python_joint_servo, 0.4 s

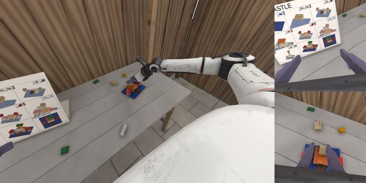R joints 72 62 -89 90 -108 31 13, 635 -313 96, 65 27 -71, 38 -92 0, 37. L joints 1 34 20 129 -127 83 -7, 487 324 190, 72 -26 -64, -34 -94 0, 128. Torso joints 310. Base. Camera 137 -45 561, 58 -39 -72, -55 -83 0
right.servo_j([1.251, 1.079, -1.557, 1.567, -1.890, 0.536, 0.224])
right.gripper.move(0.037)
left.servo_j([0.015, 0.592, 0.348, 2.253, -2.221, 1.454, -0.126])
left.gripper.move(0.128)
torso.move(0.310)
base.move(0.000, 0.000, 0.000)

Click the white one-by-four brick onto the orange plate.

right.servo_j([1.227, 1.210, -1.567, 1.923, -2.149, 0.636, 0.524])
right.gripper.move(0.077)
left.servo_j([0.017, 0.593, 0.348, 2.253, -2.221, 1.456, -0.124])
torso.move(0.309)
